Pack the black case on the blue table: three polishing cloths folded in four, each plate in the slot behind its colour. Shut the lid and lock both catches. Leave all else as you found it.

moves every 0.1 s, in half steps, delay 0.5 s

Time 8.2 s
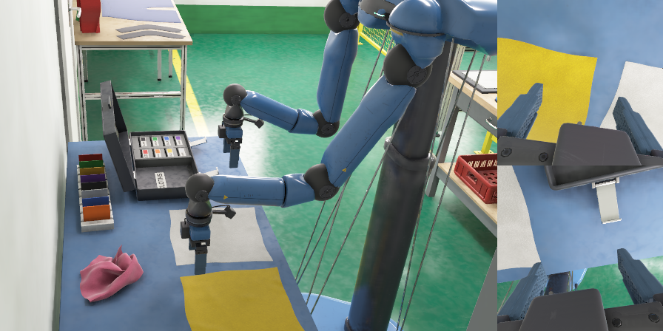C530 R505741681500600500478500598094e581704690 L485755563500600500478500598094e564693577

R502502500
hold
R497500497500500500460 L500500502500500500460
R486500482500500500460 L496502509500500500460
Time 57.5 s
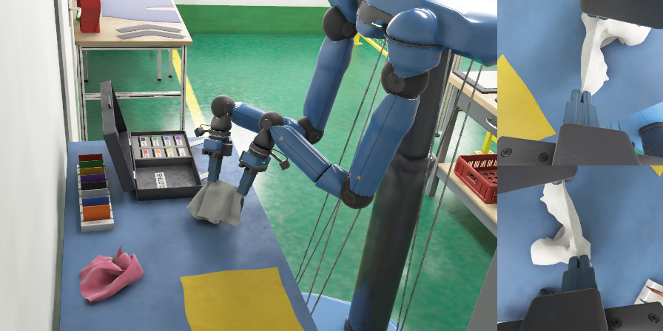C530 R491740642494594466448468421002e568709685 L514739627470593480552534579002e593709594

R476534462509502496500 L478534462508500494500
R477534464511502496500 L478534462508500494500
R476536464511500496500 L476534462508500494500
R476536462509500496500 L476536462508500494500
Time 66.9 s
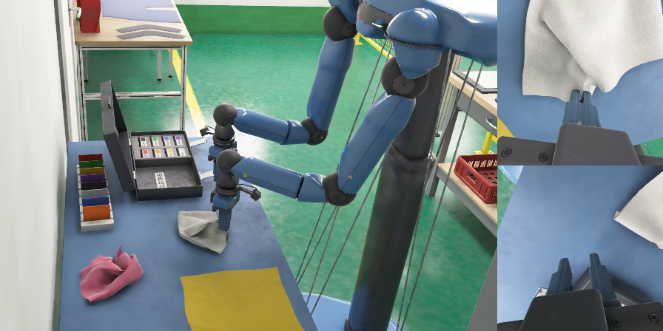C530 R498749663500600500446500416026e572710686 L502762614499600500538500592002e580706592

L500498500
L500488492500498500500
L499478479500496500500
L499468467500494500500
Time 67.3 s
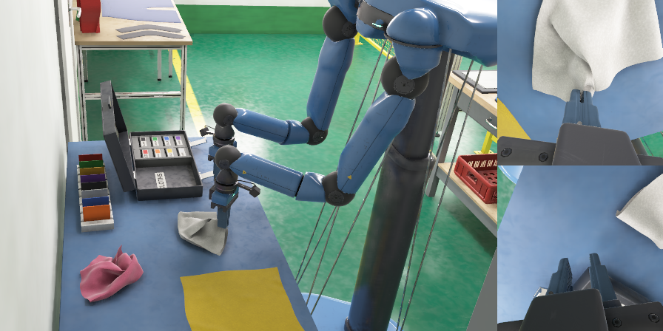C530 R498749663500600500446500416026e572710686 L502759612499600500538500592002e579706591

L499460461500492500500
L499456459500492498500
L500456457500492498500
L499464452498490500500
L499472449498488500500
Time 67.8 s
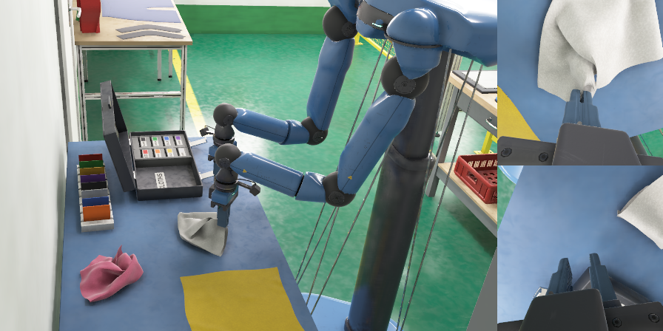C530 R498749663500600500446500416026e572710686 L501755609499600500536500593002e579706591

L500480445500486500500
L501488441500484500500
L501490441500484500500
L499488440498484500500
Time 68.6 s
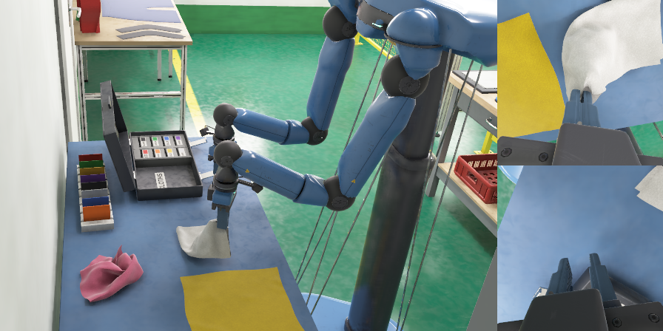C530 R498749663500600500446500416026e572710686 L501742587500600500519500598002e578706585

L500496482
hold
L500500500
hold
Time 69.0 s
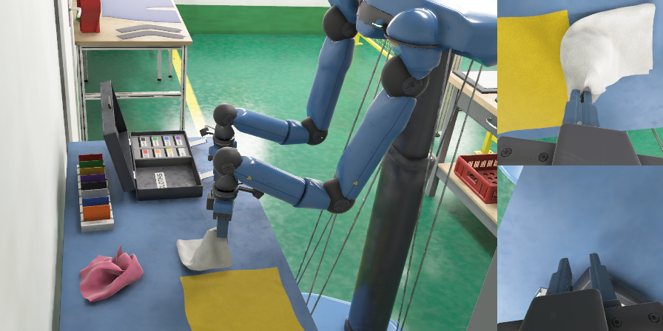C530 R498749663500600500446500416026e572710686 L501740573500600500507500600002e577706582

hold
hold
hold
hold
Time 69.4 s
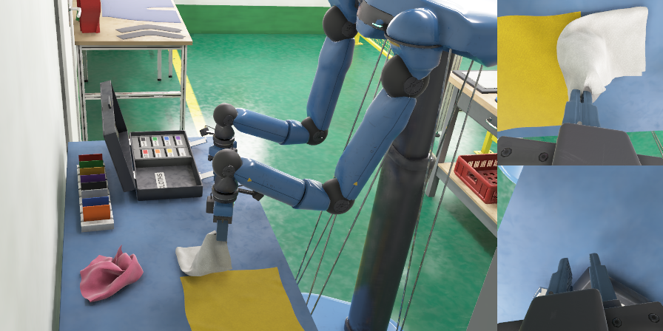C530 R498749663500600500446500416026e572710686 L501739570500600500504500600002e576706580

hold
hold
hold
hold
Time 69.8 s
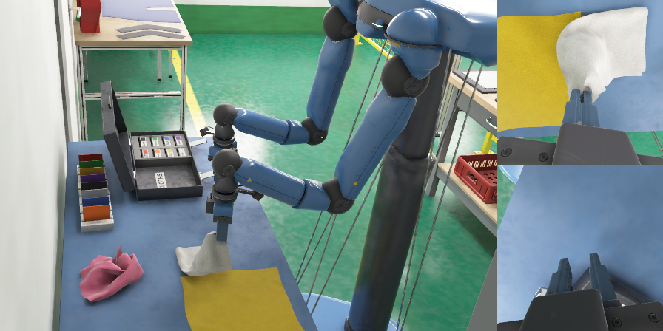C530 R498749663500600500446500416026e572710686 L501739570500600500504500600002e576706580

L502500500
L511502507501496504500
L522504513500492508500
L531506517500490510500
L538508521499488512500
L542508522499488512500
L542510522499488512500
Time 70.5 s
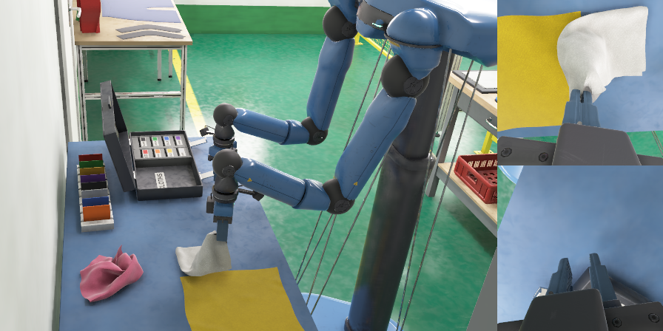C530 R498749663500600500446500416026e572710686 L501739570499600500503500600002e576706580

L542510522499486512500
L542510522499484512500
L543514518500484510500
L546516515500482508500
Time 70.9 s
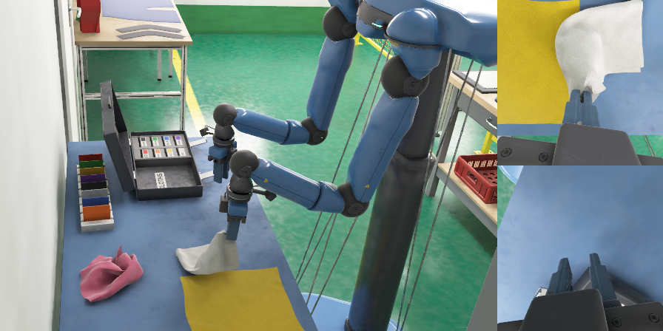C530 R498749663500600500446500416026e572710686 L510741575490599499494501600002e591709583

L546516515499480506500
L544516514499480506500
L544518514499480506500
L544518512499480506500
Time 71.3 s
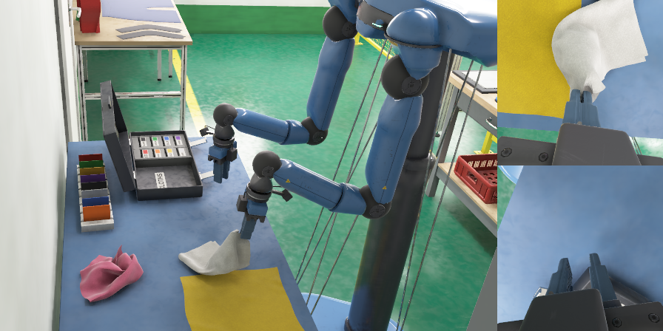C530 R498749663500600500446500416026e572710686 L518743579482598497484501599002e603710584

L542522504499480504500
L541528493500482502500
L540530489500482502500
L536530486500482500500
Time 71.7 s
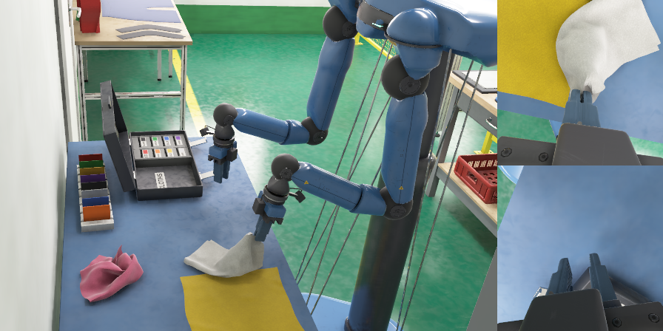C530 R498749663500600500446500416026e572710686 L528747582478597493469500595002e617710584

L530526486500484500500
L523520491500488500500
L511510496500494500500
L504504499
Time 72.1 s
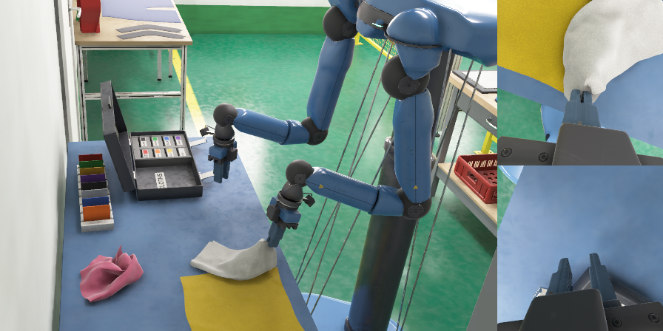C530 R498749663500600500446500416026e572710686 L538753582477597488455500589002e629707582

L500500500
hold
hold
hold
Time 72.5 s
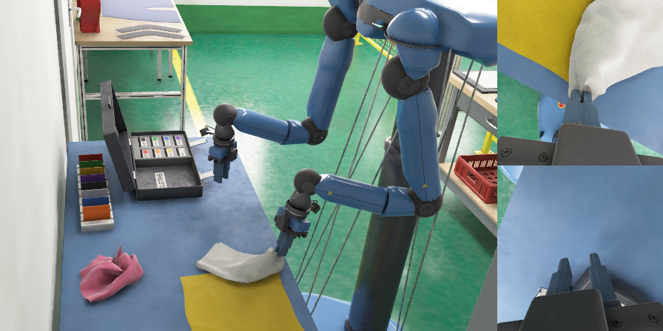C530 R498749663500600500446500416026e572710686 L544758580478596486446500584002e636705582

R500500500500500500509 L500500500500500500533
hold
hold
hold
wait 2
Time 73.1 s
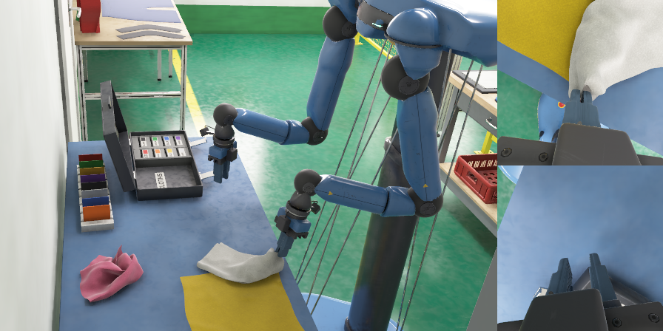C530 R498749663500600500446500416026e572710686 L544758580478596486446500584002e636705582

hold
hold
R500500498500502500500 L500488500
R501500496500508500500 L502468500500502500500
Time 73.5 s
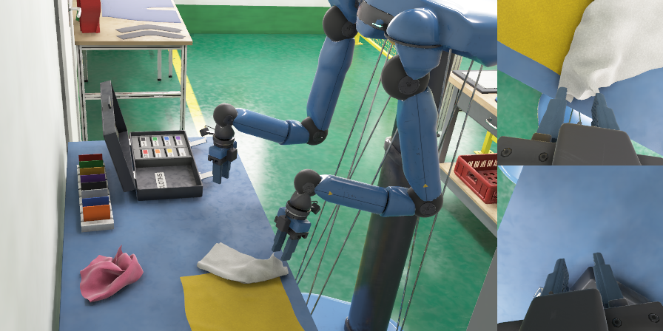C530 R498749663500600500446500416035e572710686 L544758580478596486446500584035e636705582

R502500492500514500500 L498456500500510500500
R501500488500518500500 L490454500500518498500
R501500486500520500500 L480466499498524498500
R501502486500520500500 L474482498499530496500
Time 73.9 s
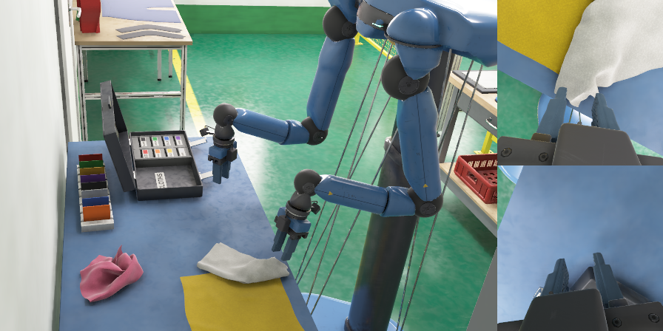C530 R498749663500600500446500416035e572710686 L544758580478597486446500584035e636705582

R501502486500522500500 L470494497499534496500
R501502486500522500500 L470496497499536496500
R501502486500520500500 L469496499501534496500
R501500486500520500500 L469496499501534496500
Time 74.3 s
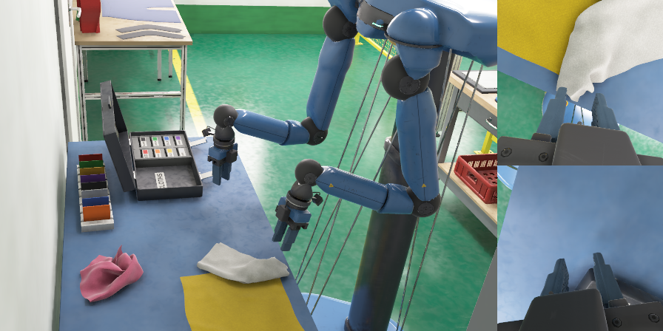C530 R498749661500600500437500422035e572710686 L542748580477597488454500589035e635705583

R503500486500522500500 L469496499499536496500
R503502486500522500500 L469494499499536496500
R501502486500522500500 L470496497500534498500
R501500486500522500500 L472496498500534498500
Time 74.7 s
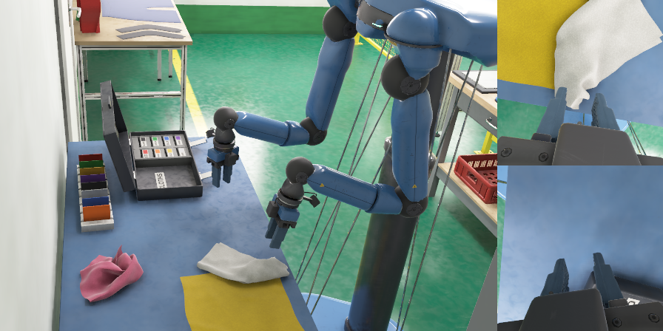C530 R498750657500600500425500434035e571710686 L535747579478597494479502598035e628708585

R501500486500520500500 L471496500499534496500
R501502486500520500500 L471494500499534496500
R501502486500522500500 L470494497499534496500
R503502486498522500500 L472496498499536496500
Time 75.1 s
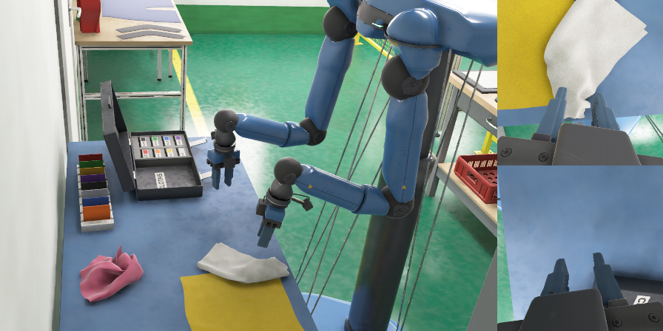C530 R499750654500600501415500447035e571710685 L528746579480598499507502600035e618709585

R503500486498520500500 L471496500501536496500
R501500488500520500500 L472496498501534496500
R501500486500522500500 L472498496498534498500
R501502486500522500500 L474504498496534499500
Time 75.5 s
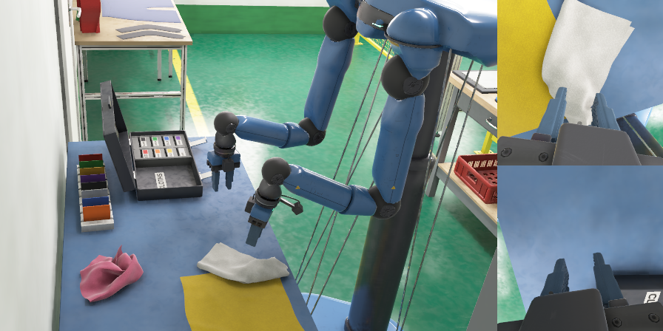C530 R499750651500600501407500462035e570709684 L522745579483598504533502594035e609710585

R503502486500520500500 L474508498496534499500
R503502486500520500500 L476508497496536499500
R501502486500522500500 L476508497496536499500
R501500486500522500500 L476510497496534499500
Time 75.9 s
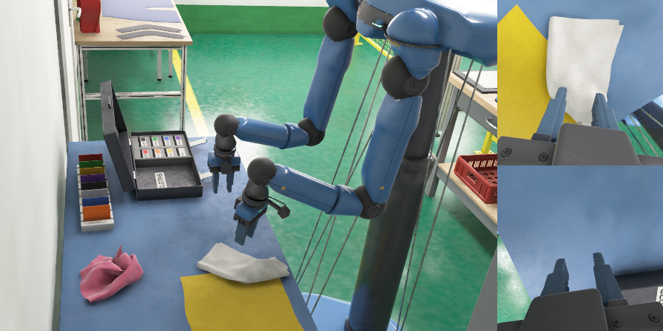C530 R499751648500600500402500478035e569709683 L515744578488599508558500582035e599710584

R503500486500522500500 L474510496496534499500
R501502486500520500500 L477510495496534499500
R501504478498518500500 L477508495496534499500
R500510463498516500500 L476508497496534499500
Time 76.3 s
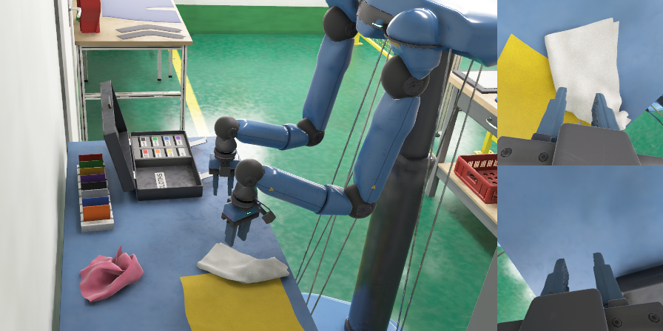C530 R500751645500600501400500495035e568709682 L510746578491599508578502563035e592709583

R501514451498514500500 L476510497496534499500
R501514449498514498500 L475510494496536499500
R499514449498514498500 L477510495496536501500
R499514449496514499500 L476510497496534501500
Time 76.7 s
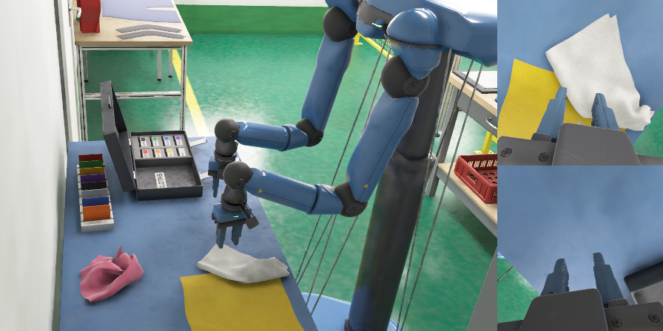C530 R500752641500600501401500511035e568709681 L504749577494600507592502540035e586708582

R499514449496514499500 L476510497496534499500
R501514449498514498500 L474508496496534499500
R499514449498514500500 L476508497496534499500
R499516449496512499500 L476508497496536499500
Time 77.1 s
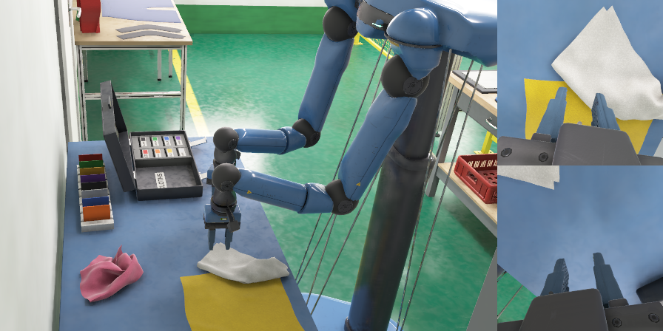C530 R500755631501600500403501522035e564708678 L499751576497600505599502513035e579707581

R499514449496512499500 L475514500496534499500
R499514449498514500500 L478524507497532497500
R500512455498512498500 L484532515499526494500
R500510463498510498500 L491538522500518492500
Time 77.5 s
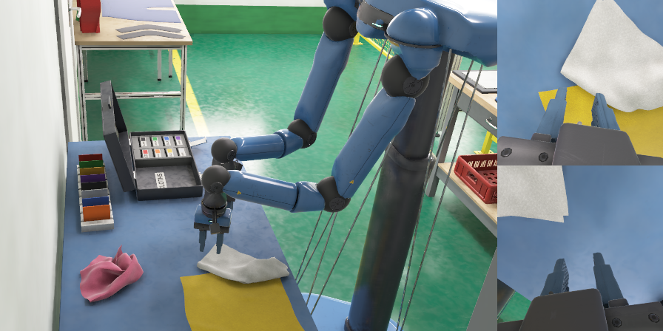C530 R500758619502600498406503533035e560706672 L493753575499600503599502486035e574705581

R499506477498506500500 L494528519501512494500
L498512510
L502500502500500500500
R502498500
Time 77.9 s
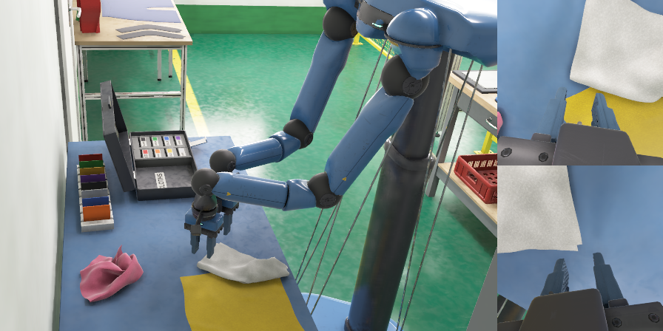C530 R500762608503600496410504542035e557704666 L488758576502600500592499461035e568702581

hold
L500500500
R500502500 L500504500
R500514500500494500500 L505516497500494500500
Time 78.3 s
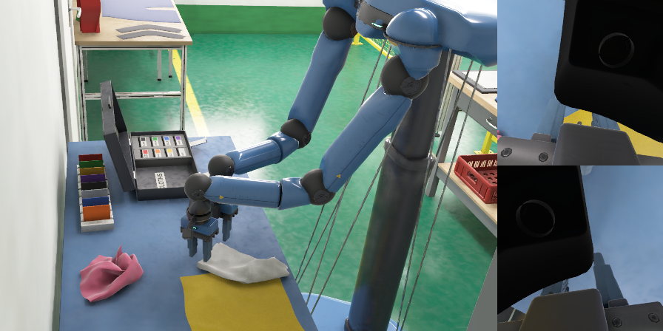C530 R500763604503600495411505546035e555702663 L487763579506600501589495454035e564700582

R502528498500488500500 L512526494500488500500
R502530498 L509530496500490500500
R500528500 L504528499
R500522500 L500522498
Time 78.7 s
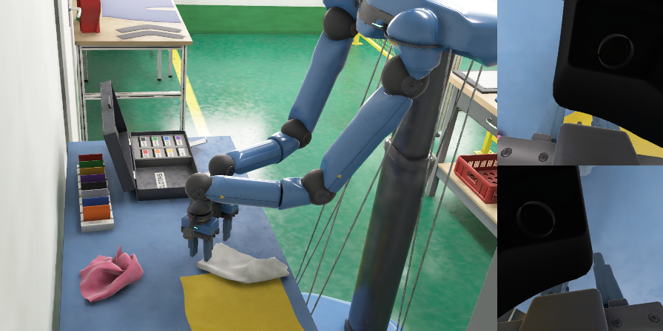C530 R500763604503600495411505545035e555702663 L487763579506600501589495455035e564700582

R500516500 L500516500
hold
hold
L500502500
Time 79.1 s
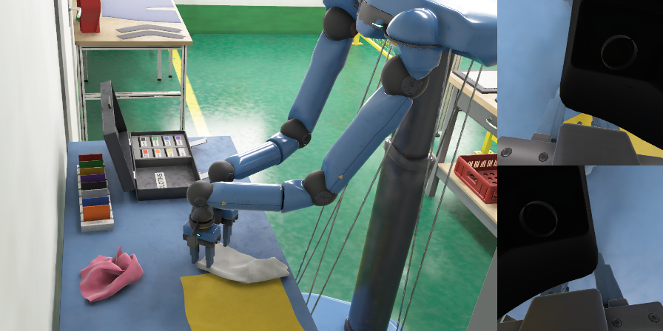C530 R500769604504600495409505541035e554702663 L489769578506600501592495460035e565701582

hold
R502504500500498500496 L500502500500500498496
R504504499 L504502499
R509504498 L509502496
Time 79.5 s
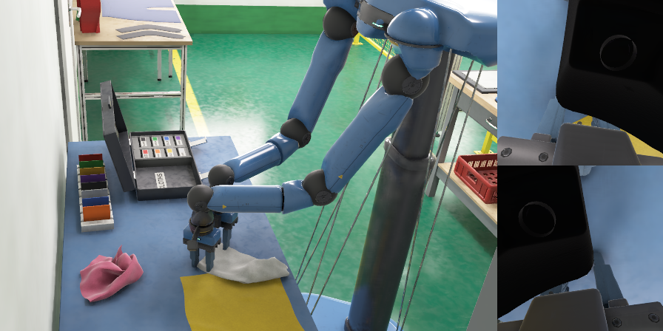C530 R500771604503600495409505541035e554702662 L489771578505600501592495460035e564701582

R513504495498500498496 L512502494
R516504493 L513502495500500500496
R518504494500500500496 L516502493
R518504494 L516502493500500498496
R511504496498502498496
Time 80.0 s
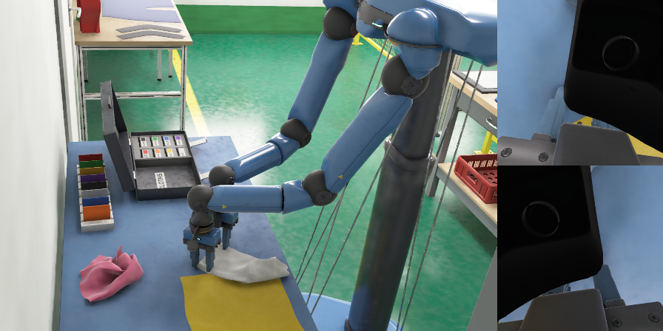C530 R500771603503600496408504540031e554702662 L489771578506600501592495460036e565701582

L504502499500500500496
R500504502500500498496
L500502500500500498496
R502504500500500500496
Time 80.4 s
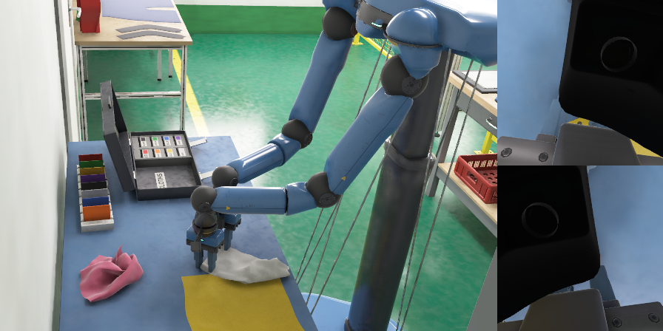C530 R503771602502600496408504540024e556702662 L491771577505600501592496460025e567702582

L498502500500500500496
R502504500500500500497
L500502500500500500496
R500504502500500500497
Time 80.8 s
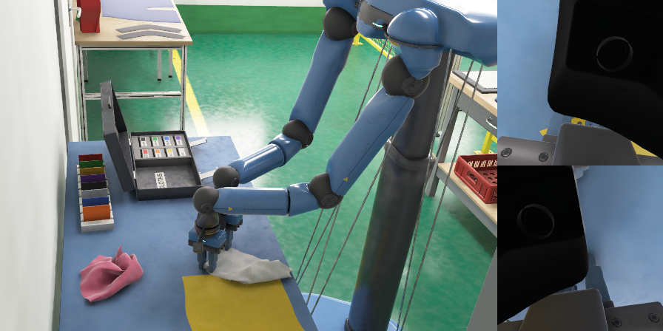C530 R504771602503600495409505540017e556702662 L493771576505600501592496460018e569703582

L500502500500500500497
R502504500500500500497
hold
hold
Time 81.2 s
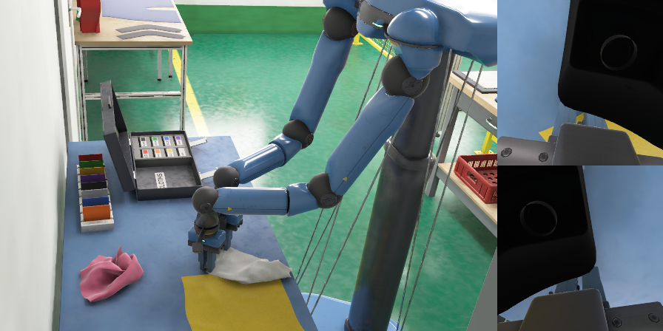C530 R504771602503600495409505540011e556702662 L492771576506600501592495460011e568702582

hold
hold
R500504502500500498506
hold
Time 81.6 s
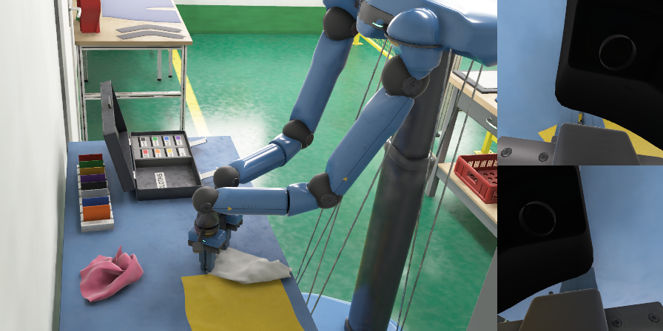C530 R504771602503600495409505540002e556702663 L493771576506600501592495460009e568702582

hold
R502504500500500500492 L498502500500500500496
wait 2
L500500500
R502502502
L498500500500500500497
hold
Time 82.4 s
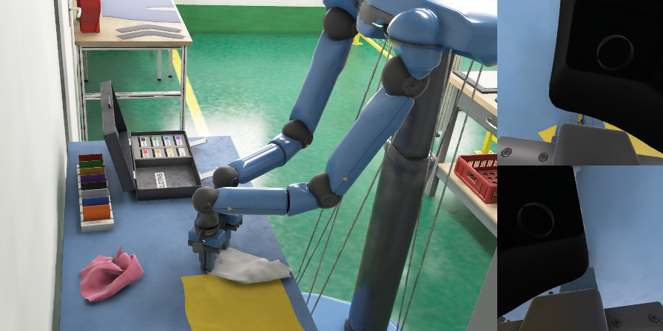C530 R504771602504600495409505540002e556702662 L493771576506600501592495460009e568702582

R502502502502500500500
R502498500502500502500 L500496500502500502500
R504490499 L502488498
R509476498501500504500 L507474495503500503500
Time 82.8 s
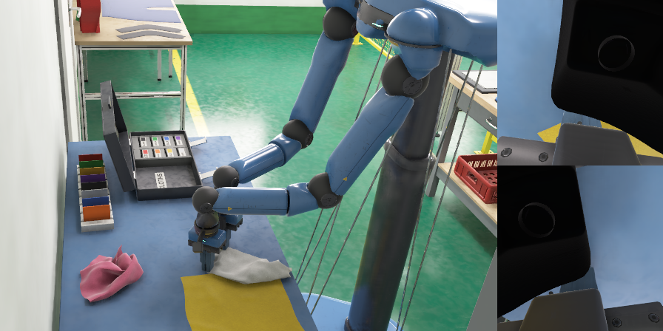C530 R504771602503600495409505540002e556702663 L493771576506600501592495460004e568703582

R511462496500500508500 L512462494507500506500
R513452495500500510500 L516452493508500508500
R515450495502500511500 L516448493508500508500
R513460497502500509500 L512458494505500505500
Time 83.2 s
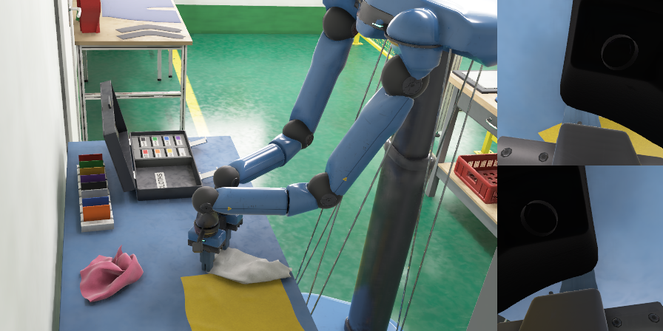C530 R504771602503600495409504540002e556703663 L492771576505600501592496460002e569703582

R509474498501500506500 L505472495503500503500
R502488498 L500486498
L500496500
hold
